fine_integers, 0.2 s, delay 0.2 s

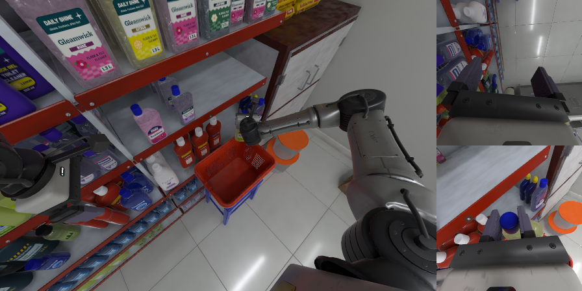R 538 -480 430, 73 -59 -33, -63 -78 -1, 32. L 466 101 643, -3 -15 -99, -97 25 -1, 94. Base. Camera 213 -45 978, 41 -35 -84, -65 -76 0
53847,-48024,43004,21609,-7726,15324,3153,46591,10068,64302,18554,-23918,1505,9400,0,0,0

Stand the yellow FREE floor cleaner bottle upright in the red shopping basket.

52212,-48211,37076,21447,-7908,15181,0,46624,10031,64319,18552,-23916,1514,9400,5,14,0
